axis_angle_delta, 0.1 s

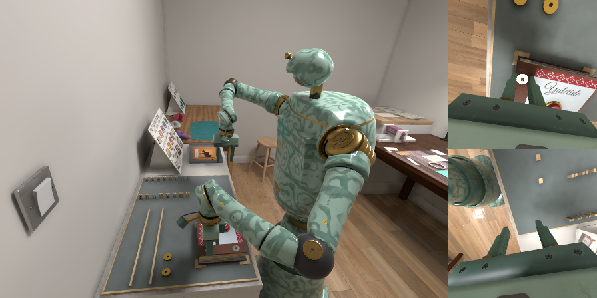R 358 -173 971, 1 0 -100, 100 1 1, 54. L 457 242 865, 0 0 -100, 1 -100 0, 23. Base. Camera 504 763 1462, -13 -90 -42, -99 13 5

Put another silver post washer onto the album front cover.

right position: 0.0 0.0 0.0
left position: 0.0 0.0 0.0; rotation: 0.98 -0.19 0.00 0.5; gripper: 3.8
base: 0.0 0.0 0.0
